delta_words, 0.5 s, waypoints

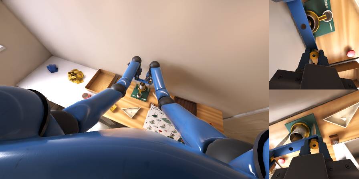R 156 737 510, 0 100 0, 86 0 -51, 26. L 17 736 565, 0 100 0, -78 0 -63, 26. Base. Camera 962, 0 87 50, 100 0 0

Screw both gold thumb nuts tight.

R down 1 cw 1 open 10 L down 1 tipaway 0 close 11 B500500500
